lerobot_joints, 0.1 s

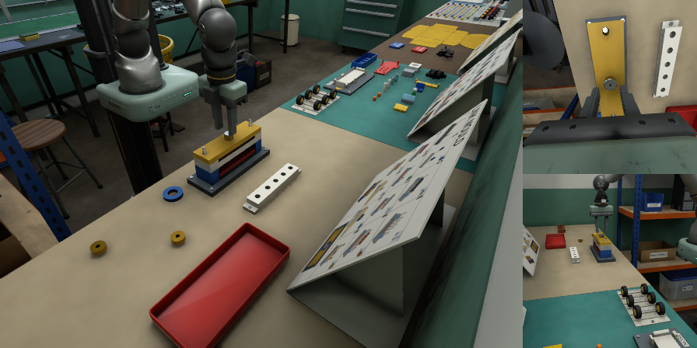R joints 9 30 -5 96 3 54 -105, 564 -115 131, 0 0 -100, 100 0 0, 34. Torso joints 474. Camera 1042 -588 516, -48 62 -63, 79 61 0
{"j1.pos": 8.8, "j2.pos": 30.1, "j3.pos": -4.8, "j4.pos": 95.9, "j5.pos": 2.9, "j6.pos": 54.0, "j7.pos": -104.7, "grip.pos": 31, "t1.pos": 474.4}

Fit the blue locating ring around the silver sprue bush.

{"j1.pos": 11.8, "j2.pos": 29.4, "j3.pos": -6.4, "j4.pos": 94.8, "j5.pos": 3.8, "j6.pos": 56.0, "j7.pos": -109.4, "grip.pos": 31, "t1.pos": 474.0}
